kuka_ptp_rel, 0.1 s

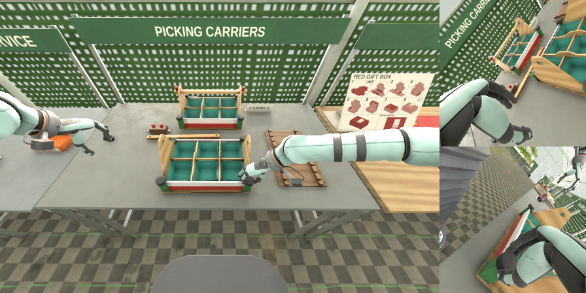R joints 83 66 -96 115 118 -31 -36, 402 -108 86, 2 7 -100, 0 100 7, 26, tips 13 18 104, 18 57 105, 4 57 106. L joints 40 109 -35 121 109 -50 29, 438 360 241, 0 0 -100, -94 34 0, 45, tips 13 -11 105, 18 -68 106, 3 -68 105. Torso joints 254. Base. Head 0 42. Camera 136 1 577, 66 0 -75, 0 -100 0

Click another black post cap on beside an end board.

R: PTP_REL {A1 -0.18, A2 0.06, A3 0.15, A4 -0.16, A5 0.26, A6 -0.15, A7 -0.32}
R: GRIP(11.1)
L: GRIP(45.1)
